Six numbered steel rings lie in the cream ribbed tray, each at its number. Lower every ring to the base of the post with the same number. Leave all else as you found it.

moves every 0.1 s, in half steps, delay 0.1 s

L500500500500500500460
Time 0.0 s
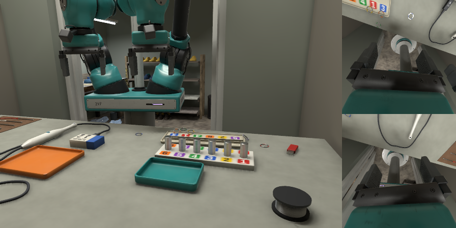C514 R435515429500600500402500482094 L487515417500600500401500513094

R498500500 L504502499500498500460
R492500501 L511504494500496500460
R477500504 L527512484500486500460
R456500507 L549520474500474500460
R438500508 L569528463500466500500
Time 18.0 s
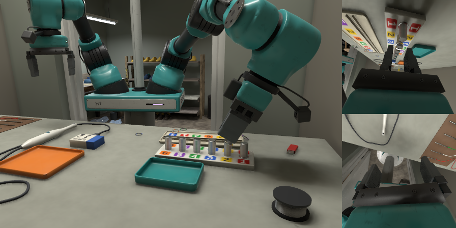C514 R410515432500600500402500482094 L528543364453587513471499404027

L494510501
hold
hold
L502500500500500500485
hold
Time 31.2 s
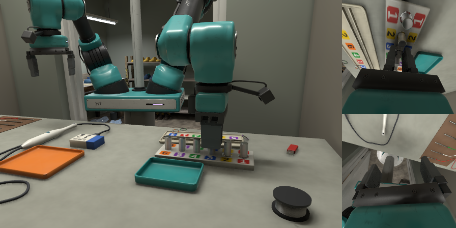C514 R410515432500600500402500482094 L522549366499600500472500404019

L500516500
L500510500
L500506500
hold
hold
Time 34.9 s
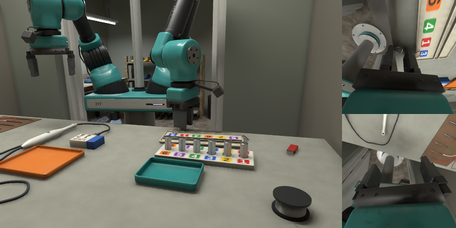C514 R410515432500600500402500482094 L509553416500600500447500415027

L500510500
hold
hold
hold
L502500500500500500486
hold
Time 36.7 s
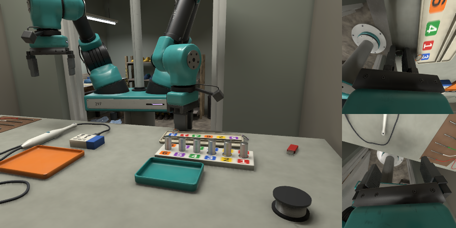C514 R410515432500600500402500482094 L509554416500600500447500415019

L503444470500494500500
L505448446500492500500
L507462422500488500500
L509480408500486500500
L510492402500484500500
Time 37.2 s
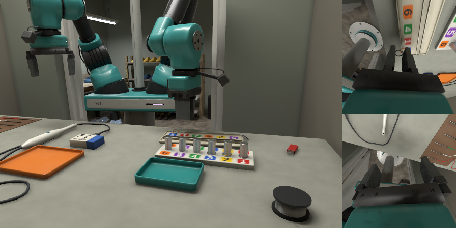C514 R410515432500600500402500482094 L511542399500600500455500410019

L510500402500484498500
L510500402500484498500
L509500406498486500500
L508500416498488500500
L507504436498490500500
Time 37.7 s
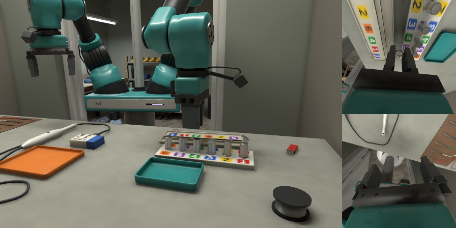C514 R410515432500600500402500482094 L513541375500600500467500405019

L505506460500494500500
L503508482
L501512496
L500508500498500500500
hold
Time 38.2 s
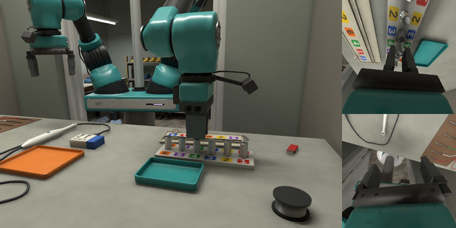C514 R410515432500600500402500482094 L514544368500600500471500404019

hold
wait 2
L498504500
L498506500
L500510500
L500514500
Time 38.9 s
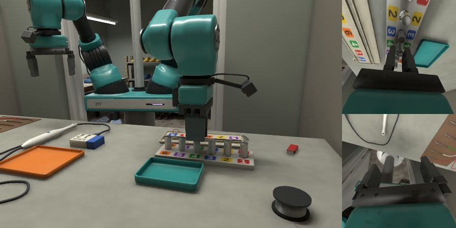C514 R410515432500600500402500482094 L514544368500600500471500404019

L500518500
L500520500
L500522500
L500518500
L500514500
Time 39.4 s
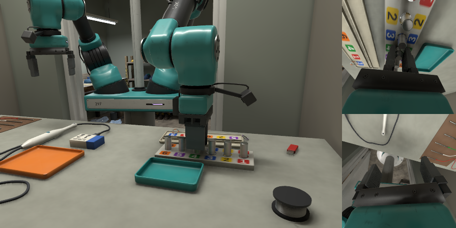C514 R410515432500600500402500482094 L514550368500600500471500404019

L500510500
L500506500
hold
hold
hold
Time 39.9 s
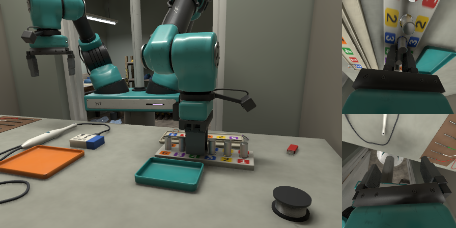C514 R410515432500600500402500482094 L514552368500600500471500404019

L500500500500500500515
hold
hold
hold
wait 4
L500496500
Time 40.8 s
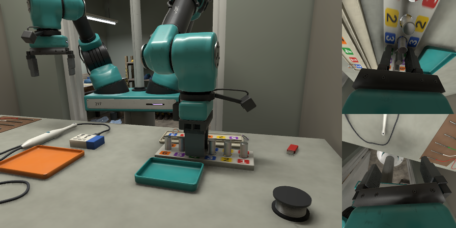C514 R410515432500600500402500482094 L514552368500600500471500404034

L500488500
L500470502
L504450503502500502500
L518448511503498507500
L540464525504496513500
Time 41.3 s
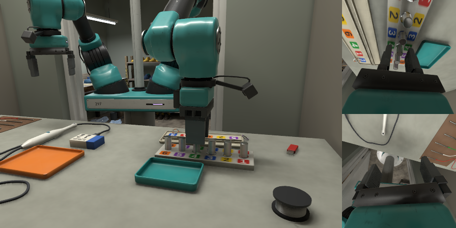C514 R410515432500600500402500482094 L516542369498600501472500404034

L562478539507496519500
L577490547508496526500
L585498553507494530500
L588500555507494530500
L583506552508496528500
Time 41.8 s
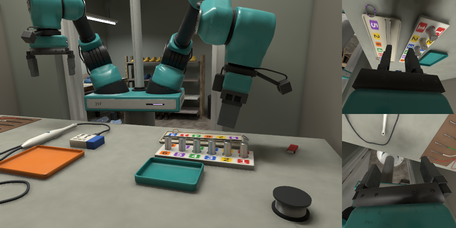C514 R410515432500600500402500482094 L536540383474596506476499403034

L571520550508496528500
L550530543507496521500
L525536531504498515500
L503534517503498507500
L497524508
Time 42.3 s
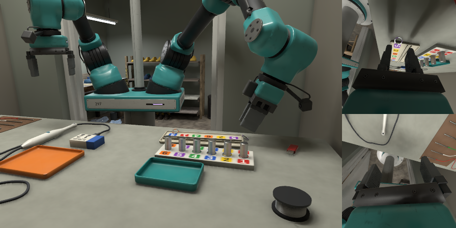C514 R410515432500600500402500482094 L547547393458590509479500402034

L496510501
hold
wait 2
L498502500
L498508502500500502493
L493514503
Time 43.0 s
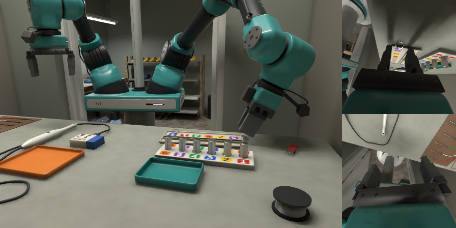C514 R410515432500600500402500482094 L546550393457590509480500402027

L491518503500500500500
L492514501
L496508499
L498504500
hold
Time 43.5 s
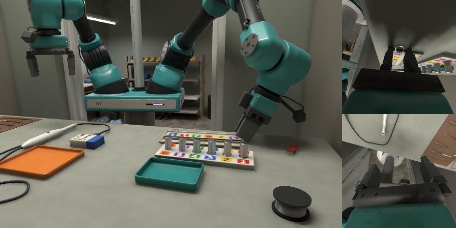C514 R410515432500600500402500482094 L545552393457590509480500402027

L500502500500500500485
hold
hold
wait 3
L500494500500500500504
L498484500
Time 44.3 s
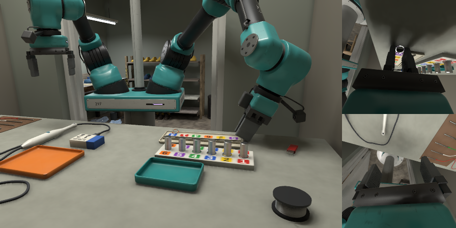C514 R410515432500600500402500482094 L545552393457590509480500402019

L489462494499502496500
L474448488497502491500
L451452476496502485500
L433468465495504481500
L422484459496506477500
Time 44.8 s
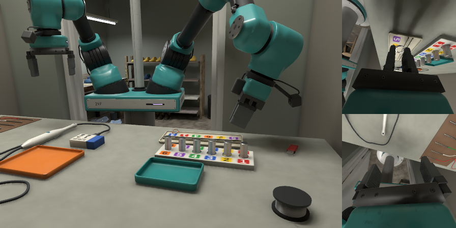C514 R410515432500600500402500482094 L535541388467594507477500403019

L416496456494504475500
L412502455492504474500
L414502457492506474500
L418502458492504474500
L425504461491504478500
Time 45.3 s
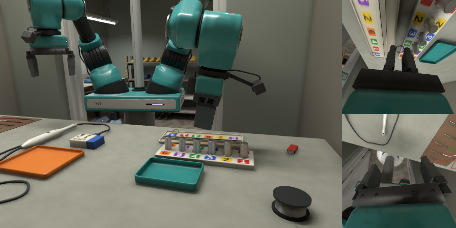C514 R410515432500600500402500482094 L512541376491600503473500404019

L448506473494504485500
L468506483495502491500
L485508491499500496500
L496510499500500498500
L500508500
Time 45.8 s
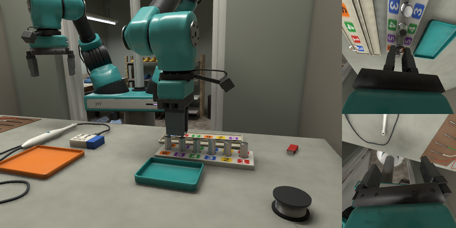C514 R410515432500600500402500482094 L504543371500600500471500404019

L500502500
hold
hold
L500502502
L500504502
L500506500
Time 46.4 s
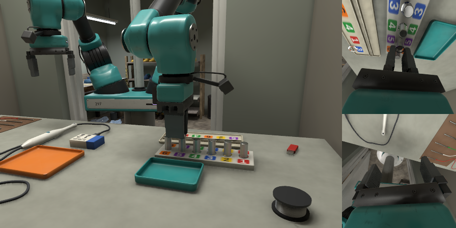C514 R410515432500600500402500482094 L503544371500600500471500404019

L500510500
L500514500
L500516500
L500520500
L500522500
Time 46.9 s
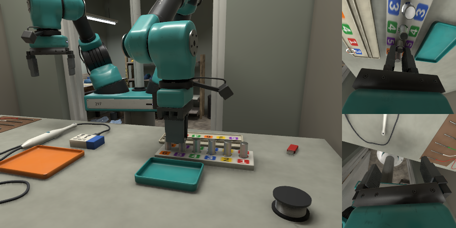C514 R410515432500600500402500482094 L504548371500600500471500404019

L500522500
L500516500
L500510500
L500506500
hold
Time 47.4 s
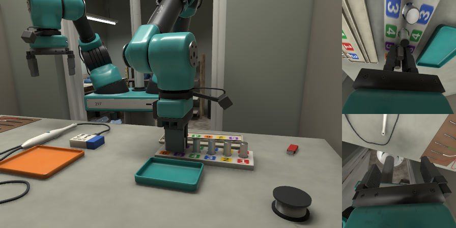C514 R410515432500600500402500482094 L503551371500600500471500404019

hold
hold
L500500498500500500510
L500500498500500500508
L500500500
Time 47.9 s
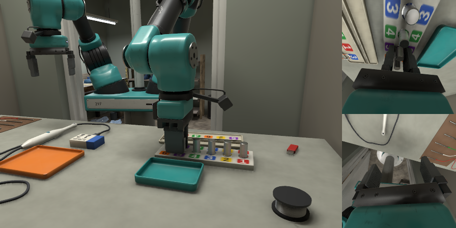C514 R410515432500600500402500482094 L503552371500600500471500404027

hold
L500494500
L500486500
L500468502500502500500
L499444504500506502500
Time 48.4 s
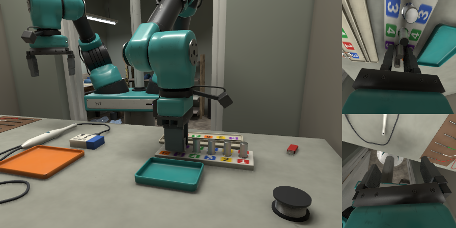C514 R410515432500600500402500482094 L503548371500600500471500404027

L500438514501518504500
L497452530505536507500
L497472544506556511500
L497488552510570514500
L499496557514576512500
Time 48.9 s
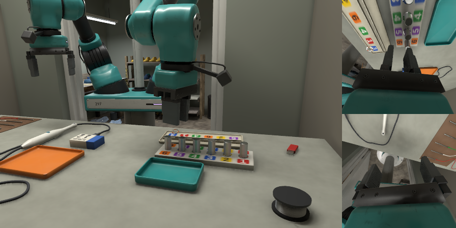C514 R410515432500600500402500482094 L503537380493600506435500424027

L498498559514578511500
L498500559516578511500
L498502559519578507500
L500512559518576503500
L502526559518572501500
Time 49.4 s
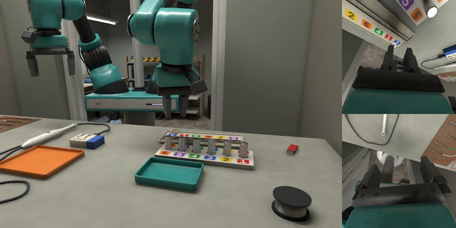C514 R410515432500600500402500482094 L502538397497597525401500488027

L503540553516558501500
L503546541510538500500
L503538529504522499500
L502522514
L501510504
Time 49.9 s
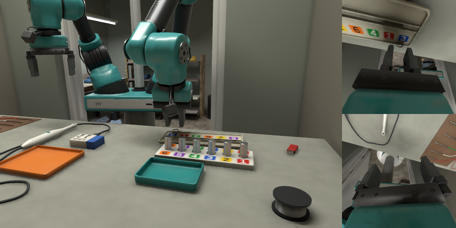C514 R410515432500600500402500482094 L503548407507594533402500521027

hold
L500500500
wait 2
L500504502
L499508504
L501514506
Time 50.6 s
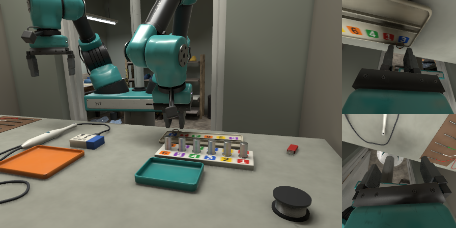C514 R410515432500600500402500482094 L503549407507594533402500521027

L501518506
L501516504
L501510504
hold
hold
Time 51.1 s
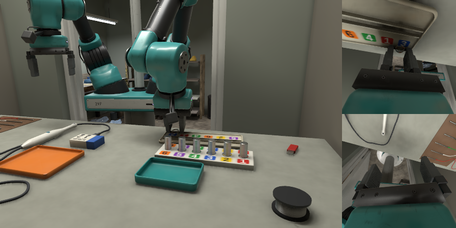C514 R410515432500600500402500482094 L503552408507594533402500521027

L500500498500500500486
hold
hold
hold
hold
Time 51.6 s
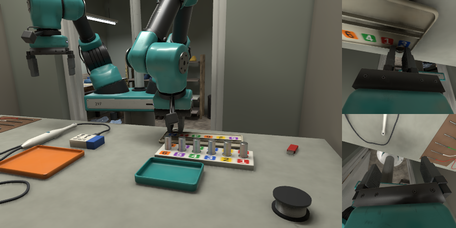C514 R410515432500600500402500482094 L503552408507594533402500521019

L500500500500500500493
L500500500500500500504
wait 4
L500492500
L498482500500498500500
L497462493498490500500
L497450483496478501500
L493456468492460501500
L489472456488444500500
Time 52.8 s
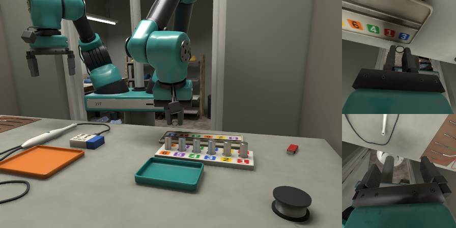C514 R410515432500600500402500482094 L503544406503595531400500508019

L486488449484434499500
L487498445482430497500
L485502443485428493500
L487502443485430491500
L487502441486430489500
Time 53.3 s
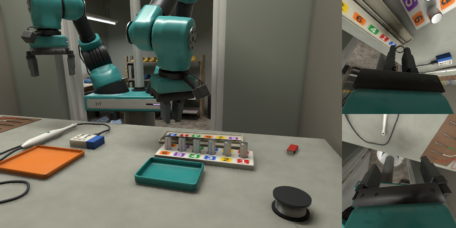C514 R410515432500600500402500482094 L499541391492599515416501446019

L488500439487430490500
L489502443490432488500
L490502450490438488500
L492502460493454491500
L496506475497472493500
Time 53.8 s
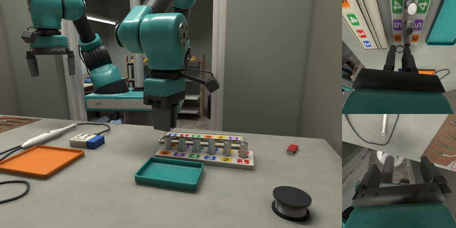C514 R410515432500600500402500482094 L496541376498600501463500407019

L500510490
L500512498498496498500
hold
L500502500500500500500
hold
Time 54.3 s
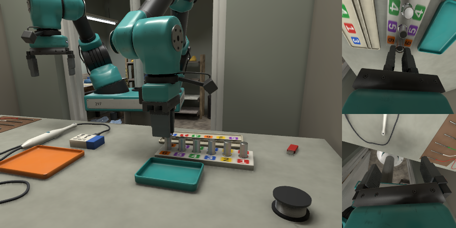C514 R410515432500600500402500482094 L496544373500600500472500404019

L500500500
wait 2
L498502502
L498506502
L500510500
L500514500
L500516500
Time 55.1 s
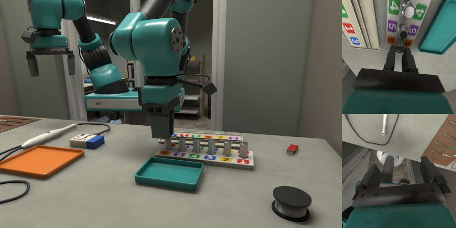C514 R410515432500600500402500482094 L496545374500600500472500404019

L500520500
L500522500
L500520500
L500516500
L500512500
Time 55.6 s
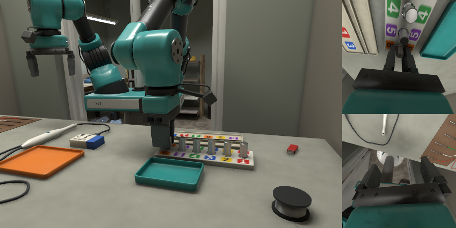C514 R410515432500600500402500482094 L496550374500600500472500404019

L500506500
hold
hold
L500500500500500500515
hold
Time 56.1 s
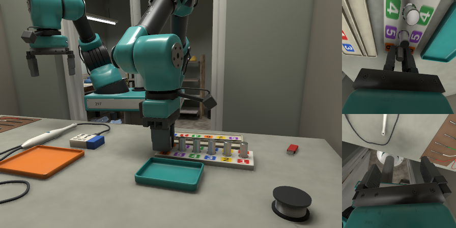C514 R410515432500600500402500482094 L496552374500600500472500404021

hold
hold
L500496500
L500488500
L498468500
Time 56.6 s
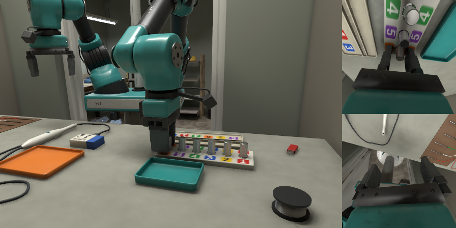C514 R410515432500600500402500482094 L496550374500600500472500404034

L498442500
L495420503
L491410507
L475412518500500500540
L450422532500500500540
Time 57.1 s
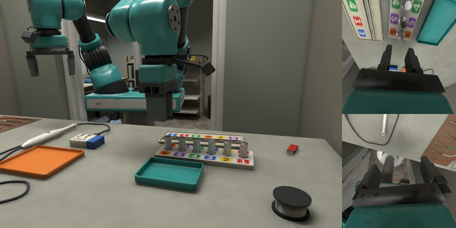C514 R410515432500600500402500482094 L493529376500600500472500404038

L436446542502500500540
L432472545502500500540
L445490539500500500539
L465496525
L484500510
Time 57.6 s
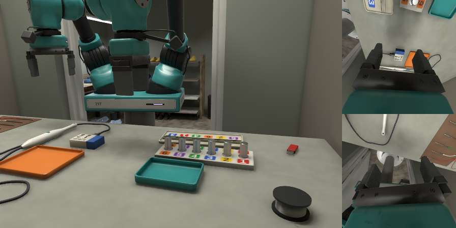C514 R410515432500600500402500482094 L478522386500600500472500404082

L493502503
hold
hold
hold
hold
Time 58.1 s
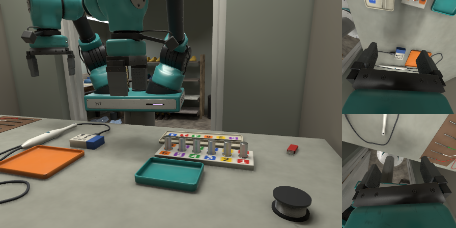C514 R410515432500600500402500482094 L477522386500600500471500404094

hold
hold
hold
hold
hold
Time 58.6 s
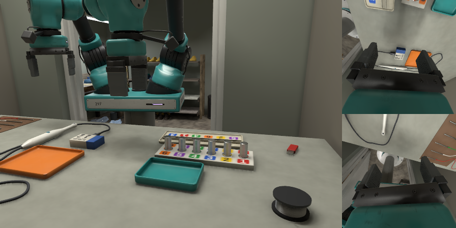C514 R410515432500600500402500482094 L477522386500600500471500404094

done
